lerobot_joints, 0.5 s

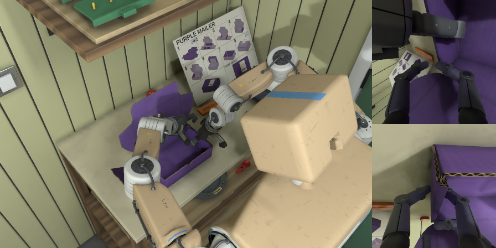R joints 101 17 -117 99 -57 -18 81, 478 -144 26, 41 7 -91, -1 100 7, 6, tips 0 -13 144, 0 10 145. L joints 86 -7 -101 45 -30 21 57, 521 -143 90, 15 -76 -63, 20 65 -73, 13, tips 0 11 142, 0 -19 146. Torso joints 484. Base. Camera -123 451 1053, 50 -45 -74, -67 -75 0
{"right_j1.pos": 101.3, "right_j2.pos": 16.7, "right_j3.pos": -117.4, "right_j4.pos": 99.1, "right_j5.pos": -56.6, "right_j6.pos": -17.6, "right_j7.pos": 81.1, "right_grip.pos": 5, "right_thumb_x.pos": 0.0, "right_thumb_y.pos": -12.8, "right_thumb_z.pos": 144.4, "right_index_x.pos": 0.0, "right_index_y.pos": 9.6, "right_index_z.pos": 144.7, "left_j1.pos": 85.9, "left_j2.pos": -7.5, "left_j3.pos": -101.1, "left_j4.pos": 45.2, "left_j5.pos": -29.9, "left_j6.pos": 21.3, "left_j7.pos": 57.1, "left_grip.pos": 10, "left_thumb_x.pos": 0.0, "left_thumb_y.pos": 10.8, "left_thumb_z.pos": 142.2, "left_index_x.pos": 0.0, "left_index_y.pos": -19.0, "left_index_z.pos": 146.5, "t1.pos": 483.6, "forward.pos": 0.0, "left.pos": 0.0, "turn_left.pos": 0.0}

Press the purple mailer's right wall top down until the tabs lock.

{"right_j1.pos": 101.1, "right_j2.pos": 16.2, "right_j3.pos": -117.3, "right_j4.pos": 98.5, "right_j5.pos": -56.7, "right_j6.pos": -17.3, "right_j7.pos": 81.1, "right_grip.pos": 6, "right_thumb_x.pos": 0.0, "right_thumb_y.pos": -13.4, "right_thumb_z.pos": 144.2, "right_index_x.pos": 0.0, "right_index_y.pos": 10.3, "right_index_z.pos": 144.5, "left_j1.pos": 85.0, "left_j2.pos": -8.1, "left_j3.pos": -101.9, "left_j4.pos": 43.8, "left_j5.pos": -30.1, "left_j6.pos": 21.6, "left_j7.pos": 56.8, "left_grip.pos": 46, "left_thumb_x.pos": 0.0, "left_thumb_y.pos": 56.2, "left_thumb_z.pos": 148.4, "left_index_x.pos": 0.0, "left_index_y.pos": -19.6, "left_index_z.pos": 146.7, "t1.pos": 482.8, "forward.pos": 0.0, "left.pos": 0.0, "turn_left.pos": 0.0}
